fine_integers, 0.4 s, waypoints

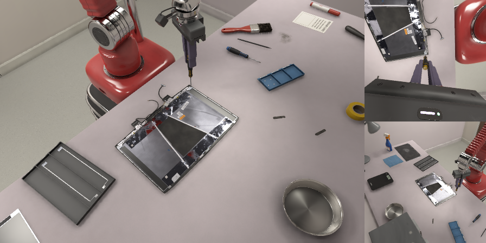R 346 72 135, 0 3 -100, -94 35 1, 17. Camera 797 -412 720, -43 39 -82, 74 67 -6
34551,7152,13526,-17760,25698,291,1702

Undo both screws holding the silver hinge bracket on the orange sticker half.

34329,7214,13220,-26093,17244,484,815
